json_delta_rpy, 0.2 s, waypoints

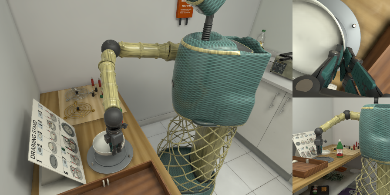R 543 318 108, 3 -5 -100, -53 85 -5, 7. Base. Camera 443 948 845, -7 -84 -55, -100 7 2

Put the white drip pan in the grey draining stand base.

{"arm": {"position": {"x": -6.0, "y": 8.1, "z": -33.2}, "rotation": {"roll": -1.0, "pitch": -1.1, "yaw": 0.0}, "grip": 0.00}}
